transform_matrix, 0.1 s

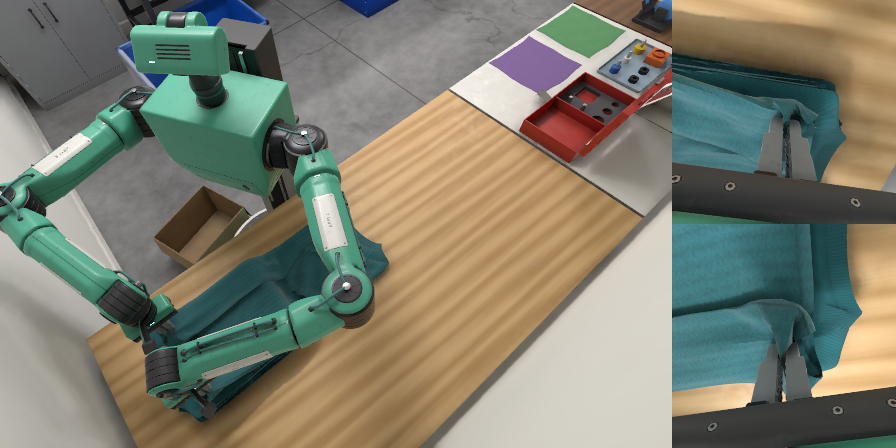R 557 40 925, -2 2 -100, 87 -49 -3, 5. L 648 205 931, 0 -1 -100, 86 -50 0, 4. Base. Camera 651 604 1900, -46 -24 -86, -36 93 -7
right matrix: 0.491 0.871 -0.024 0.557 0.871 -0.491 0.015 0.040 0.002 -0.028 -1.000 0.925; gripper: 0.005
left matrix: 0.504 0.864 0.000 0.648 0.864 -0.504 -0.006 0.205 -0.005 0.003 -1.000 0.931; gripper: 0.004
base: 0.000 0.000 0.000

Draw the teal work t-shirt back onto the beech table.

right matrix: 0.490 0.871 -0.011 0.553 0.871 -0.490 0.003 0.043 -0.003 -0.011 -1.000 0.936; gripper: 0.007
left matrix: 0.504 0.864 -0.001 0.644 0.864 -0.504 -0.006 0.207 -0.006 0.002 -1.000 0.941; gripper: 0.006
